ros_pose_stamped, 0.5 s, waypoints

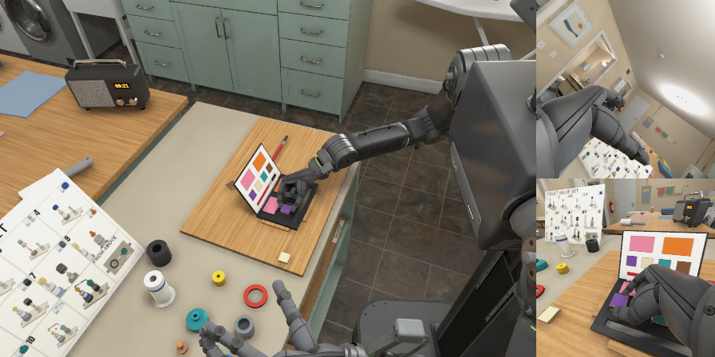R 461 -156 51, 24 63 -73, 94 -35 0, 11, tips 12 23 104, 12 57 105, 6 37 53, -8 36 47, -18 35 43. L 471 307 451, 69 -72 10, -67 -68 -29, 81, tips 13 10 103, 18 -89 104, 3 -89 105, -11 -90 102, -24 -88 86. Base. Camera 403 485 862, 11 -67 -73, -99 -8 -7
right_pose: {position: {x: 0.4607, y: -0.1555, z: 0.0506}, orientation: {x: -0.766, y: -0.529, z: -0.301, w: 0.206}}
right_gripper: {position: 0.0114}
right_thumb: {thumb_x: 0.0125, thumb_y: 0.0232, thumb_z: 0.1041}
right_index: {index_x: 0.0123, index_y: 0.0572, index_z: 0.1055}
right_middle: {middle_x: 0.0057, middle_y: 0.0372, middle_z: 0.0534}
right_ring: {ring_x: -0.0081, ring_y: 0.0361, ring_z: 0.0472}
right_little: {little_x: -0.0184, little_y: 0.0354, little_z: 0.0427}
left_pose: {position: {x: 0.4708, y: 0.3074, z: 0.4507}, orientation: {x: 0.572, y: -0.354, z: 0.716, w: 0.187}}
left_gripper: {position: 0.0806}
left_thumb: {thumb_x: 0.0127, thumb_y: 0.0103, thumb_z: 0.1033}
left_index: {index_x: 0.0178, index_y: -0.0890, index_z: 0.1043}
left_middle: {middle_x: 0.0033, middle_y: -0.0895, middle_z: 0.1053}
left_ring: {ring_x: -0.0106, ring_y: -0.0901, ring_z: 0.1021}
left_little: {little_x: -0.0236, little_y: -0.0879, little_z: 0.0857}
base: {forward: 0.0000, left: 0.0000, turn_left: 0.000}

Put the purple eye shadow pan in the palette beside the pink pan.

right_pose: {position: {x: 0.4693, y: -0.1471, z: 0.0383}, orientation: {x: -0.761, y: -0.536, z: -0.299, w: 0.209}}
right_gripper: {position: 0.0000}
right_thumb: {thumb_x: 0.0135, thumb_y: 0.0272, thumb_z: 0.1031}
right_index: {index_x: 0.0133, index_y: 0.0532, index_z: 0.1045}
right_middle: {middle_x: 0.0057, middle_y: 0.0372, middle_z: 0.0543}
right_ring: {ring_x: -0.0082, ring_y: 0.0351, ring_z: 0.0482}
right_little: {little_x: -0.0174, little_y: 0.0344, little_z: 0.0437}
left_pose: {position: {x: 0.4707, y: 0.3075, z: 0.4507}, orientation: {x: 0.571, y: -0.354, z: 0.717, w: 0.187}}
base: {forward: 0.0000, left: 0.0001, turn_left: 0.000}
